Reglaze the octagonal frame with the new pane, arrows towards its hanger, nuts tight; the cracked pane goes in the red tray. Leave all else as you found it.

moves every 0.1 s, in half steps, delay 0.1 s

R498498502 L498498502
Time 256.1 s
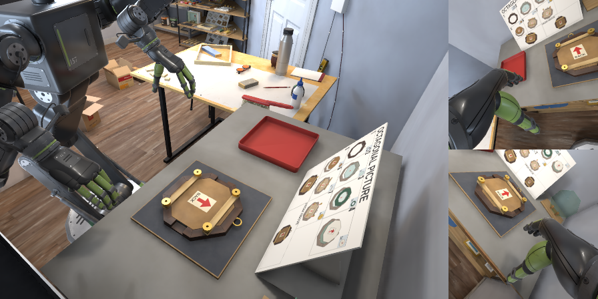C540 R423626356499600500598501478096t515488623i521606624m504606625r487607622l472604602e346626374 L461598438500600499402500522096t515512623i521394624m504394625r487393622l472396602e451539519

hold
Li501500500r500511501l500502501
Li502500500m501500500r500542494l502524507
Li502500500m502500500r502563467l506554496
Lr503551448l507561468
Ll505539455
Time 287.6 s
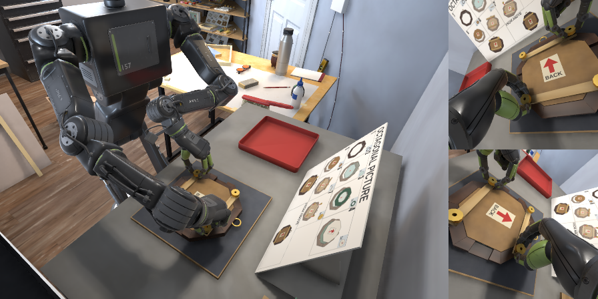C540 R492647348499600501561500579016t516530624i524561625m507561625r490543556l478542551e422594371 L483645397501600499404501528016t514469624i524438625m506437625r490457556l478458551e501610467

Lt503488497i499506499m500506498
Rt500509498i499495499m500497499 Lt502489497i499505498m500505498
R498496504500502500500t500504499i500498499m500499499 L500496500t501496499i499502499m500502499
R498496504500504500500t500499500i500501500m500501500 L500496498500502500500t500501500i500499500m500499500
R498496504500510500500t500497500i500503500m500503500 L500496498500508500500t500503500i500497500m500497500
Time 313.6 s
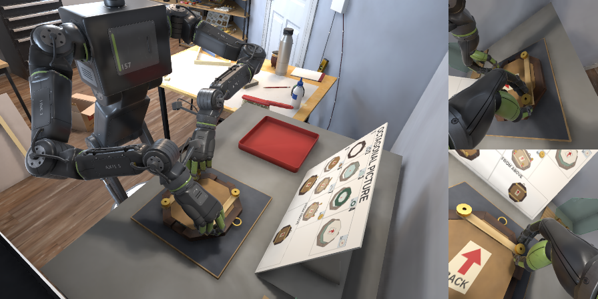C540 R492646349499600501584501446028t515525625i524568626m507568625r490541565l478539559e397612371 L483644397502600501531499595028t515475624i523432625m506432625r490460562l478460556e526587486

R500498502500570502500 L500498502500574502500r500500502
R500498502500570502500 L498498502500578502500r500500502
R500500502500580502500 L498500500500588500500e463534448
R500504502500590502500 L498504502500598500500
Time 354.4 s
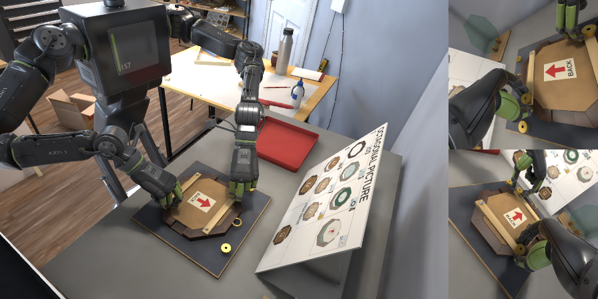C540 R463646368500600501596501474028t515525624i524568625m506568625r490540566l479540559e363598364 L513645378501600501515499599028t515475625i523432626m506432625r490460565l478461559e523582476

R500502502500580502500 L500500502500574500500
R500502502498580502500 L500500502498574500500
R500500504498558502500 L498502504498554502500
R500500504500526502500 L498500504498524500500
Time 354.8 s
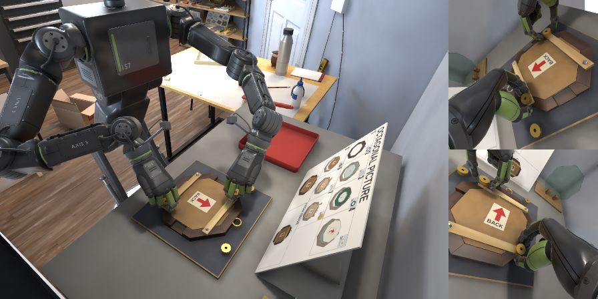C540 R463646368500600500568500426028t515525624i524568625m506568625r490540566l478539560e370610369 L513646378500600501562499579028t515475625i523432626m506432625r490460565l478461559e517587469

L500498504500506498500
hold
L498496504500500500500
hold
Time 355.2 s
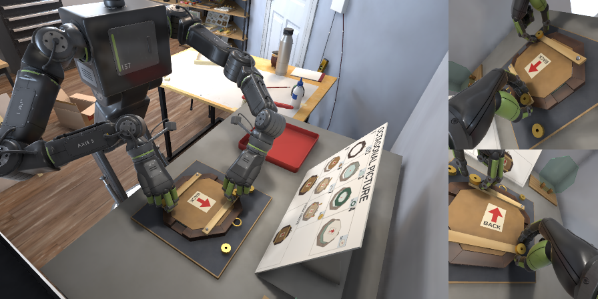C540 R463646368500600501563501423028t515525624i524568625m506568625r490540566l478539560e373612370 L513646378500600501566499575028t515475625i523432626m506432625r490460565l478461559e514587466

Rt500502500i500499500m500498500 Lt500497500i500503500m500501501
Rt500505500i500496500m500495500 Lt500494500i500506500m500504501
hold
Rt500505500i500496500m500495500 Lt500495500i500506500m500506500
Rt500499500i500496500m500495500 Lt500500499i500501500m500506500
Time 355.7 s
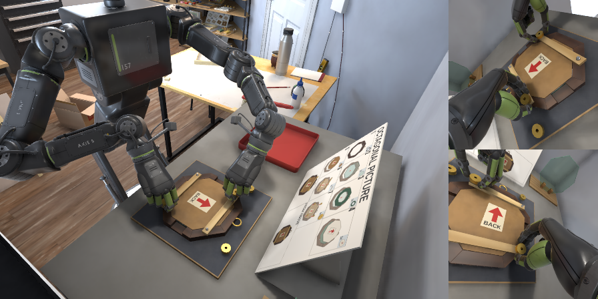C540 R463647368499600501563501423022t515528625i524565625m506564625r490540566l478539560e373612370 L513646378500600501566499575020t515471625i523436626m506435626r490460565l478461559e514587466

Ri500496500m501500500 Lt500495499i500503499m500503499
Ri500495500 Lt501489497i499506498m500505497r500499498l501500498
Rt500507499i500499500m500497499 L502498504t501486497i499507498r500500497
Rt501513497i499497499m499494498r500500497l501500498 Lt501487496i499507498m500506497r500500497l501500497
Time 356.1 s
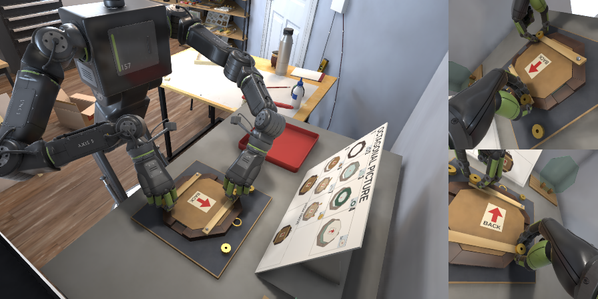C540 R463647368499600501563501423021t515527625i524562626m507563626r490540566l478539560e373612370 L513646378500600501566499575018t515470624i524438626m506437626r490460565l479461559e514587466

Ri499497498m499494498 Lr500500497
Rt501512497i499495498m500493498r500500497l501501497 Lm500507497r500500497l501500498
R500498502500478500500i499494498m500493497r500500497l501500497 L500498504500480500500t501488496i499508497r500500497l500500498
R498498502500450500500r500500497 L500498504500452500500t501487496r500500497l500500498
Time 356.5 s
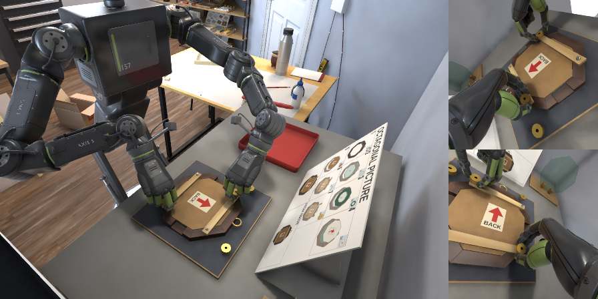C540 R463647368499600501564501423018t515530624i524562625m506562626r490540564l479539557e373612370 L513646378500600501566499575016t515469624i524438626m506437625r490460561l479461556e514587466

R498498502500434500500t500512496r500500497l500500498 L500498504500436500500l500500498e535486546
R500498504500428500500t500514496i499493498m500493497r500500497l500500498 L500498504500432500500t502485496i498508498m500507498r500499498l500499498
R500498504500426498500t500516495m500492497l500500498e470444477 L498498504500432500500t502484495i498509497m500508497r500499498l500499498
R500498504500428498500t500517495i499492498r500501497l500501498e481430468 L498498504498432500500t503483495l500499498e513484513
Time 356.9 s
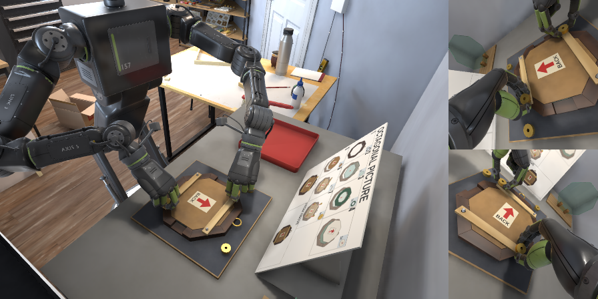C540 R463647368499600500590502457017t516530624i524562625m506562625r490540560l479539554e366605367 L513646378501600501531499595016t515468624i525439625m506437625r490460558l479460553e521585474

R500498502500428498500l500501498e495428469 L500498504498432500500r500499499
R500498502500428500500e509446477 L500498504500432500500m500509497l500499499
R498498502500428500500r500501499l500501499 L500498504500430500500
R498498502500422500500 L500498504500424500500t503484495i497510497r499499499
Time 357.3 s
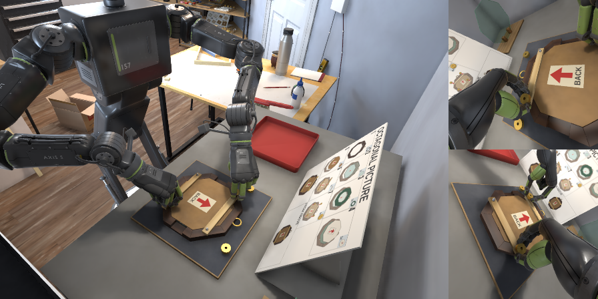C540 R463647368499600500600501509017t515530624i524562625m507562625r490541557l479540552e364591361 L513646378501600500481500598015t515468624i525438625m506437625r490459557l478459551e523581476

R500498502500416500500e545502493 L500498504500420500500
R500498502500410500500t500516495i498492497m499491496r499501499l500501499 L500498502500414500500
R500500504500396500500 L500498502500402500500
R500500504500384502500 L500498502500392500500
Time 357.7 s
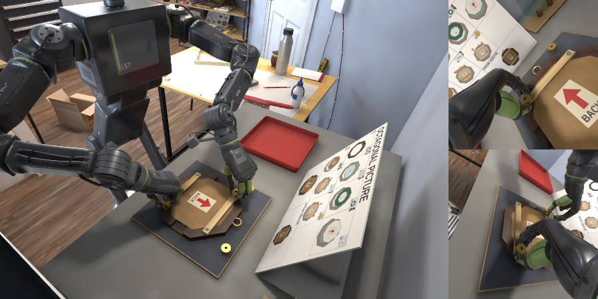C540 R463647368499600500582501557017t515530624i524562625m507562625r490541557l478541551e372591359 L513646378501600500436500577016t516468624i524438626m506437626r490458556l478458551e518583469

R500498504500378502500 L500498502500388500500e416510419
R500498504500388502500 L500498504500398500500
R500498504500414502500e583490511 L500498504500422500500
R500498504500444502500 L500498504500448500500
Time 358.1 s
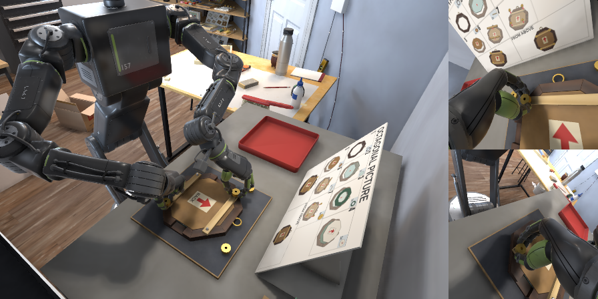C540 R463647368500600500504500600017t515530624i523562625m506562625r490542556l478542551e394592360 L513646378501600500400501502016t515469624i524439625m506437625r490458556l478458551e502586454

R500498504498472502500 L500498504500474500500
hold
hold
hold
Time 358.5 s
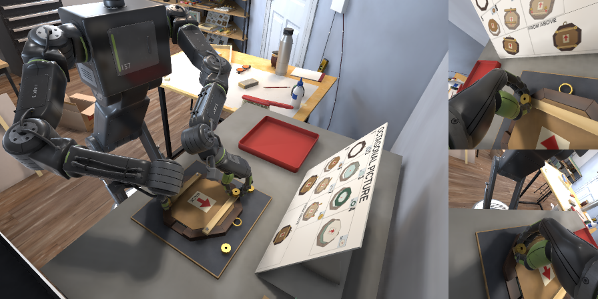C540 R463647368499600500478500598017t515530624i523562625m506562625r490542556l478542551e401591361 L513646378500600500403500477016t515469624i524439625m506438625r490458556l478458551e494586449

hold
Rt499510497i499495498m500495498r500501500 Lt502490497i499506498m500505498r500499500
R500496502500502500500t500502500i500499500m500499500r500501500 L500496504500502500500t500498500i500501500m500501500r500499500
R500496502500510500500t500498500i500502500m500502500r500499500 L500496504500510500500t500502500i500498500m500498500r500501500
R500496502500524500500t500496500i500504500m500504500r500499500 L500496504500524500500t500503500i500496500m500496500r500501500
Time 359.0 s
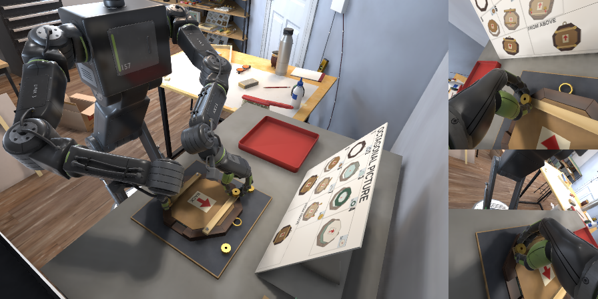C540 R463647368499600500480500598019t515529625i524563625m506562625r490543556l478542551e401591361 L513645378500600500402500479018t516470625i524438626m506437626r490458556l478458551e494586449

R500496502500558500500t500496500i500504500m500504500 L500494504500554500500t500505500i499494500m500495500r500501501l500501501
R500494502500592500500 L500494504500586500500t499505500m500496500r500501502l500501504e580490561
R498494504500610500500t500499500i500502500m500503500r500499502l500498504 L500494504500602500500t500502500i500497500r500501506l500501503
R498494504498614498500r500499506l500499503e394494495 L499496506500608500500l501501505
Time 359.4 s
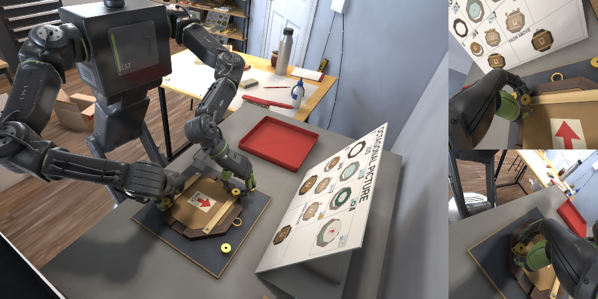C540 R463646368498600500529501596027t515525625i524567625m506567625r490541556l478542551e391592359 L513645378501600501403501526028t515475625i523432626m506432626r490459558l478459553e506585457

R498496502500608498500r500499505l501498506 L499498506498602502500l501501504
R500496502500600498500l501500503 L502496504498594502500r500500502l501501504e546490555
R500498502500594498500r500501504l500500503 L502496502500586502500r500500502
R500498504500586498500l500500502 L500498502500580502500r500500502e523482529
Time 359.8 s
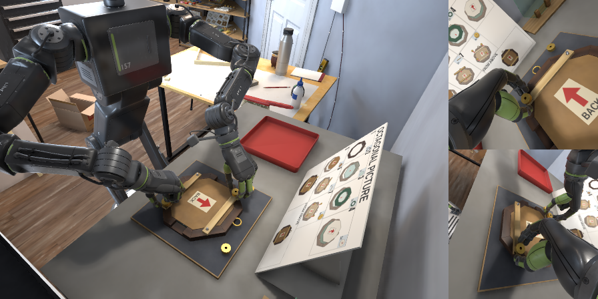C540 R463646368498600500588502548028t515525624i524568625m506568625r490540562l478540556e371590359 L513645378501600501445500583028t515475624i524431626m506431626r490460563l479461558e519583471

R499498506500580498500e468518513 L500498502498576502500r500500502l500500501
R499498506500578498500r500500502e482550522 L502496500498574500500r500500502
R502498504500576500500l501500501e495568528 L504496502498570500500
R502496502498572500500r500499501e511574531 L502496502498566502500
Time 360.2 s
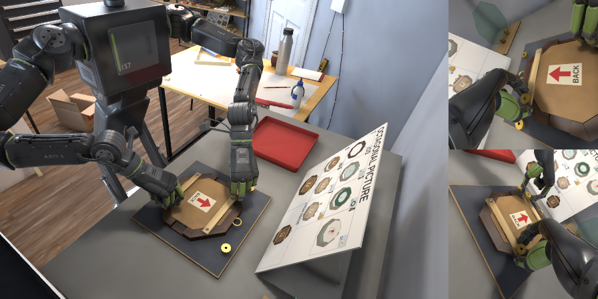C540 R463646368499600501600501491028t515525624i524568625m506568625r490541565l478540558e363594362 L513645378501600501498499600028t515475624i524431626m506431626r490460565l478461559e523580476

R500498502498572500500e523568531 L502498502500566502500
R500500502500574500500l500499501 L500500502500570500500
R500502502500578502500 L500502502500574500500
R500502502500568502500 L498502502498566500500
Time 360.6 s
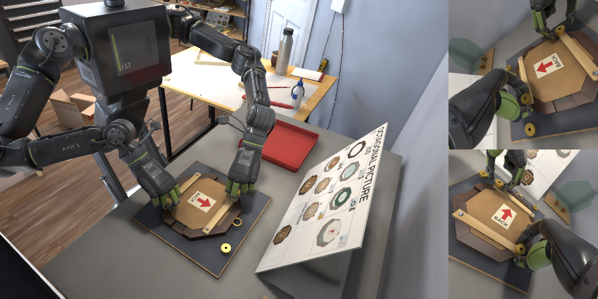C540 R463646368500600501581500441028t515525624i524568625m506568625r490540566l479539559e367607368 L513645378500600501546499589028t515475624i524431626m506431626r490460566l478461560e520584473

R500500504500540502500 L498500502498538500500
hold
R500498504498502502500
hold
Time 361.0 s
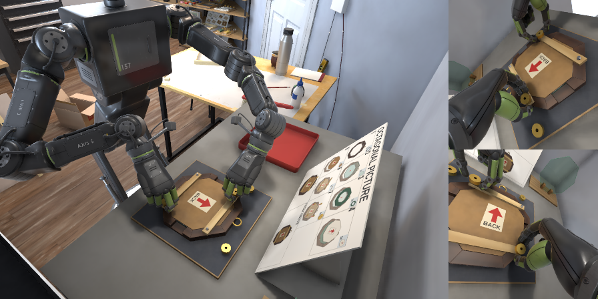C540 R463646368500600501564501423028t515525624i524568625m506568625r490540566l479539560e373613371 L513646378500600501566499575028t515475624i524431626m506431626r490460566l478461560e515586466

L500498504500500500500
hold
hold
hold
Rt500503500i500499500m500498500 Lt500497500i500503500m500503500
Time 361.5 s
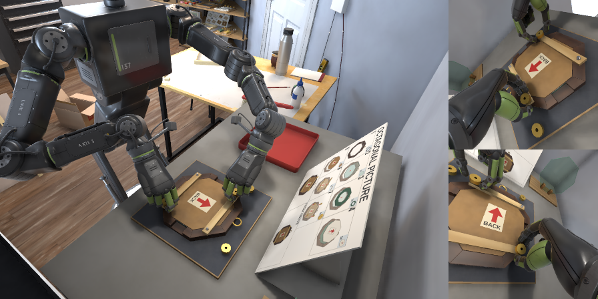C540 R463646368499600500564500423028t515525624i524568625m506568625r490540566l479539560e373613371 L513646378500600501566499575028t515475624i524431626m506431626r490460566l478461560e515586466

Rt500505500i500496500m500495500 Lt500495500i500506500m500506500
Rt500505500 Lt500495500i500506500
Rt500505500i500496500m500495500 Lt500495500i500506500m500506500
Rt500499500i500496500m500495500 Lt499498500m500501499
Ri500496500m500500499 Lt500495498i499503499m500504498
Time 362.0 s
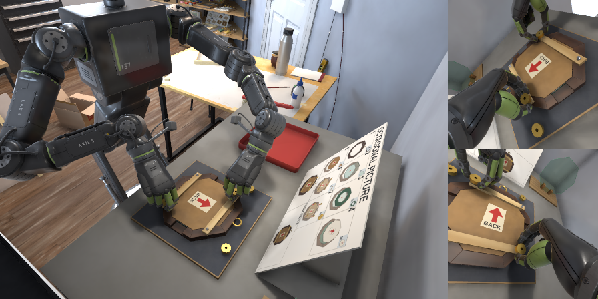C540 R463646368499600500564500423020t515529625i524564625m506564626r490540566l479539560e374613371 L513646378500600501566499575019t515470625i524437626m506436626r490460566l478461560e515586466

Ri500495500m500500499 Lt501488496i499506498m500507497r500500497l501500498
Rt500508498i500499499m500497498 Lt501486495i499507497m499508497
Rt501514497i499497498m500493498r500500497l501500498 L500496504t501489497i499506498m499507498r500500497l501500497
Rt500512497 Lr500500497l501500497
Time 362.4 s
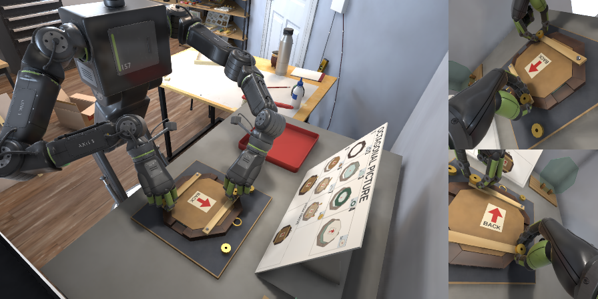C540 R463646368499600500564501423018t515529624i524561625m506563625r490540566l479539560e374613371 L513646378500600501566499575016t516469624i524438625m506437626r490460563l479461558e515586466

Rt501512497i499495499m500493498r500500497l501500497
R498498502500480500500r500500497l501500497 L500496504500480500500m500506497r500500497l500500498
R498498502500450500500 L500496504500454500500r500500497l500500498
R498498504500434500500t500513496i499495498r500500497l500500498 L500498504500438498500e534484542
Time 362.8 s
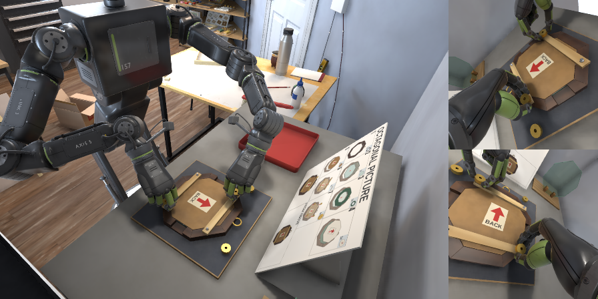C540 R463646368499600500572501430017t517530624i524562625m507562625r490540562l479539556e372612370 L513646378500600501558499582017t515469624i524438625m506437626r490460560l479461555e516587468

R498498504500430500500t499514496i499494498m499492497r500500497l500500498 L500496504498434500500t501488496i499506498m500507497r500499497l500499498
R500500504500428500500t499516495i499493497l500500498e470452479 L500496504498432500500t501486496i499507498m500508497l500499498
R500500504502428500500t499516495i499492497m499491496r500501497l500501498e483438472 L498498504500434500500t501484495i498508497m500509497e511482511
R500498502502426500500e493430467 L498498504500432502500r500499499l500499499e502504504
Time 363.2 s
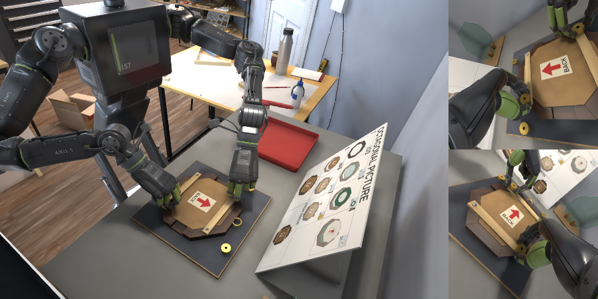C540 R463647368499600500597501475016t516531624i524561625m506562625r490540559l479539553e364603366 L513646378501600501513499599016t515469624i524438625m506436625r490459557l479460552e522582475

R498498502502426498500t499516495i499493498l500501499e505438472 L500496504500430502500t502485495
R498498502500426498500r500501499l500501499 L500496504500428500500r499498499l500499499
R498498500500422500500 L500496502500424500500
R500498502500416500500 L500496500498420500500
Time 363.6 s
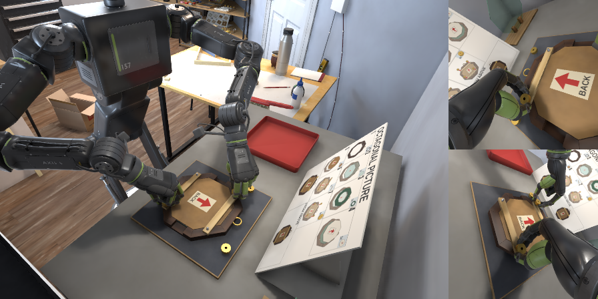C540 R463647368499600500596501529016t516531624i524561625m506562625r490541557l478541552e365591361 L513646378500600501462500593016t515469624i523438625m506437626r490458556l478459551e522582475

R500498502500408500500m500491497r499501499l500501499 L500496500500414500500
R500498502500396500500 L500496502500402500500
R500500502502384500500 L500496502500392500500e432510422
R502500502502380500500e616494502 L500496500500388498500
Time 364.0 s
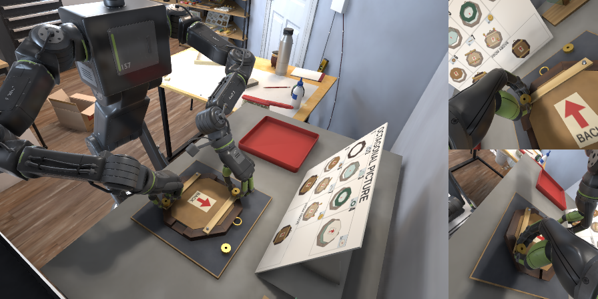C540 R462647368499600500554501584016t516531624i524561625m506562625r490542556l478542551e377594360 L513646378500600500412500548016t515469624i523439625m506437625r490457556l478459551e515585466

R502498504500390502500 L500496502500398500500
R500498504498414502500e588482507 L500496504500420500500
R500498504500444502500t498516495r500501500 L500496504502448500500
R500498504500472502500 L498496504500474500500
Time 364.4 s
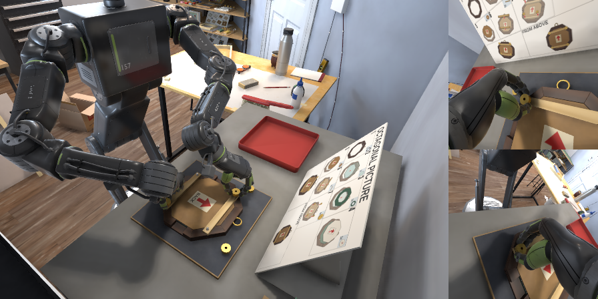C540 R463647368500600500486500599016t516531624i524561625m506562625r490542556l478542551e397592360 L513646378501600500401501484016t515469624i523439625m506437626r490457556l478459551e498587452

hold
R500498504498498500500t497514496i499494499 L498496504500500500500
Rt497512497i499496499m500492497
Rt497514496i499495499
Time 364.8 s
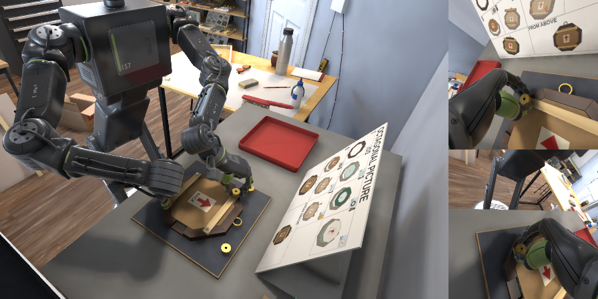C540 R463647368499600500478500598016t516531624i524561625m506562625r490543556l478542551e401591361 L513646378501600500403501477016t515469624i523439625m506437626r490457556l478459551e494586449

Rt498516495i499494498m500491496
Rt498514496i499495498m500492497 Lt502487496i499506498m500507497
Rt499506499i500498500m500496499 Lt501494499i500503500m500503499
R500498502t500499500i500501500m500501500 Lt500501500i500499500m500499500
Rt500497500i500503500m500503500 Lt500503500i500497500m500498500
R500498502t500495500i500505500m500505500 L500496504t500504500i499496500m500496500
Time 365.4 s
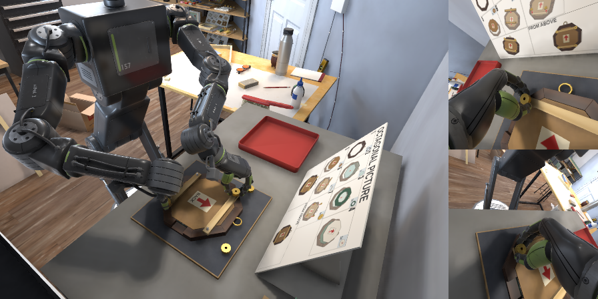C540 R463647368499600500478500598018t516530625i524562625m506563625r490543556l478542551e401591361 L513645378501600500403501477018t515470624i524438626m506436626r490457556l478459551e494586449

Rt500495500i500506500m500505500r500500503l500499503 Li500497500
Rt500497500r500499504
Rt500499500m500501500r500498507l501498506 Li500498500r500500503l500501504
Rt500501500l501499503 Lt500501500r500501504l500501503
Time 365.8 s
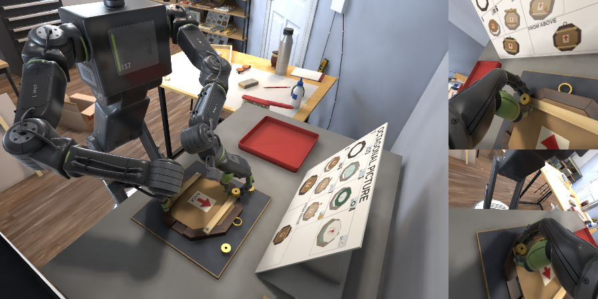C540 R463647368499600500478500598028t515525625i524567625m506568625r490542558l478541552e401591361 L513645378501600500403501478025t515473624i523434625m506432626r490457556l478459551e494586449

R500498502500508500500r500501503l500500503 L500498504500508500500m500500499r500502507l501502506
R500498502500518500500r500500502l500500502 L500498504500518500500r500501504l501500503
R500496504500550500500r500500502 L502496504500548500500r500499503l500500503
R502492504500586500500 L502492504500582500500r500500502l500500502e580492559
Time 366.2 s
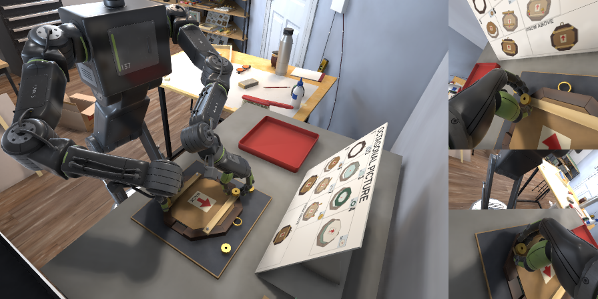C540 R463647368499600500484500599028t516525625i524568625m506568625r490542564l478540557e399591361 L513645378501600500401501483027t515474624i523432625m506432625r490459562l478460556e496586450

R500492502500608500500l501500501 L501492506500600500500r500500502
R498494502500616500500r500499501e394496493 L499496506500606500500
R498496502500612498500 L497498506500604502500r500500501l501500501
R498498502498604498500l500499501 L500496504500598502500r500501501e550488562
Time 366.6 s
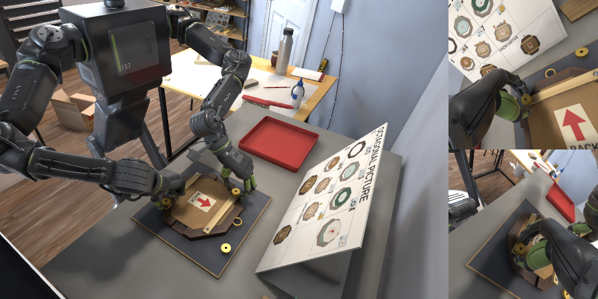C540 R463646368498600500554501584028t516525625i524568625m506568625r490541565l479540559e381592359 L513645378501600501413501549027t515474624i523432625m506432625r490459564l478460558e513585464

R500498504500596498500 L502496502498592502500
R500496504500588498500 L502498502498584502500r500501501e527482533
R502496504500582498500e466518512 L500498502498576502500
R501498506500578498500e480548522 L502496502498572500500
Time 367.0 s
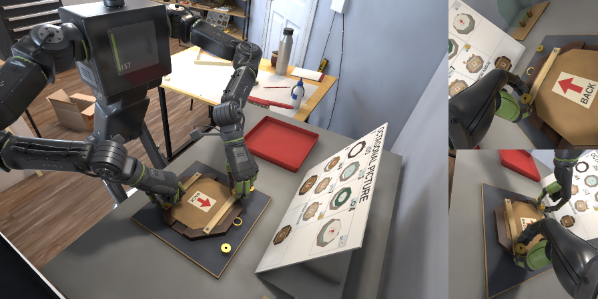C540 R463646368499600500596501528028t516525625i524568625m506568625r490540566l478539560e366589360 L513645379501600501463499593027t515474624i523432625m506432625r490460566l479460559e522582475

R500498504500574500500e493564527 L502496502498570500500
R500498502498572500500e507574531 L504496500500568502500l500501500
R500498502498572500500e521572532 L504498500500568502500
R500500502500574500500 L500498502498570500500
